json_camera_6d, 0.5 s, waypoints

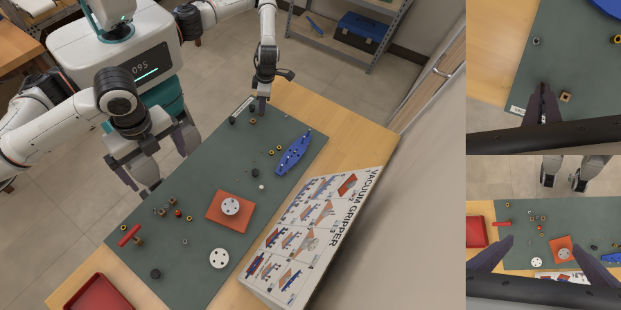R -182 32 644, 2 52 86, 75 -58 33, 128. L 117 -185 1066, 2 52 85, -14 85 -51, 7. Base. Camera 863, -2 -52 -86
{"right": {"position": [-0.182, 0.032, 0.644], "rotation": [-0.666, -0.633, 0.395, 0.746, -0.577, 0.332], "gripper": 0.128}, "left": {"position": [0.117, -0.185, 1.066], "rotation": [0.990, 0.111, -0.086, -0.140, 0.847, -0.512], "gripper": 0.007}, "base": [0.000, 0.000, 0.000]}

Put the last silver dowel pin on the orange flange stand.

{"right": {"position": [-0.172, 0.090, 0.658], "rotation": [-0.518, -0.729, 0.448, 0.855, -0.450, 0.258], "gripper": 0.088}, "left": {"position": [0.107, -0.187, 1.007], "rotation": [0.990, 0.111, -0.087, -0.140, 0.847, -0.513], "gripper": 0.000}, "base": [0.000, 0.000, 0.000]}
